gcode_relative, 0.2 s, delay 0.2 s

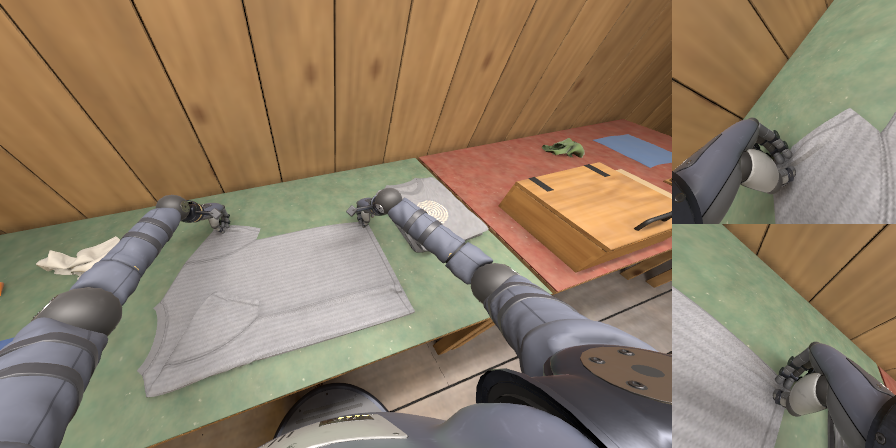R 651 -228 816, 1 0 -100, 99 10 1, 6, tips 15 36 124, 21 57 126, 4 57 126, -13 56 122, -27 59 109. L 732 271 816, 0 0 -100, -94 33 0, 10, tips 15 -34 124, 21 -60 125, 4 -59 125, -13 -55 122, -28 -59 109. Base. Head -12 48. Camera 126 -16 1427, 66 -14 -74, -21 -98 0

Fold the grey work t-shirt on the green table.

T1 G91 G1 X-1.0 Y0.3 Z0.2 A0.0 B0.0 C0.0 S0.0
T1 M100 (thumb) 0.0 3.1 0.3
T1 M100 (index) 0.1 -2.9 0.2
T1 M100 (middle) 0.0 -3.3 0.3
T1 M100 (ring) 0.0 -2.1 0.2
T1 M100 (little) -0.4 -3.0 0.0
T2 G91 G1 X-1.3 Y0.9 Z-0.8 A0.0 B0.0 C0.0 S0.1
T2 M100 (thumb) -0.2 -2.1 0.0
T2 M100 (index) 0.0 2.8 0.2
T2 M100 (middle) 0.0 2.7 0.1
T2 M100 (ring) 0.0 1.8 0.0
T2 M100 (little) -0.8 1.2 0.0
